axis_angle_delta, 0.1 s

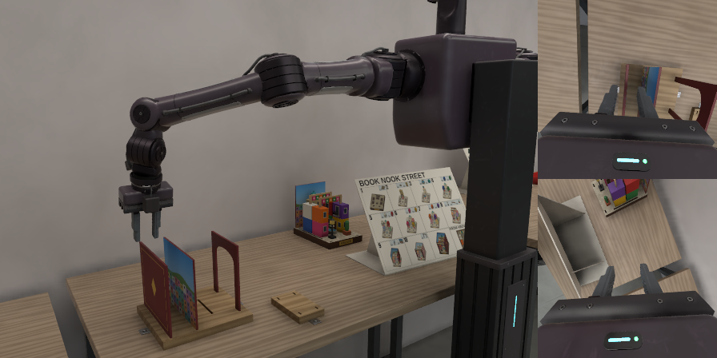R 431 -296 364, 11 29 -95, 94 -35 0, 42. L 298 748 217, 24 0 -97, -1 -100 0, 32. Base. Camera -694 1031 532, 83 -52 -19, -54 -84 -2

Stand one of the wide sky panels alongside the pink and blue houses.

right position: 0.0 0.0 0.0; rotation: 0.85 -0.53 -0.01 0.1
left position: 0.0 0.1 -0.6; rotation: -0.13 0.62 -0.78 0.1
base: 0.0 0.0 0.0
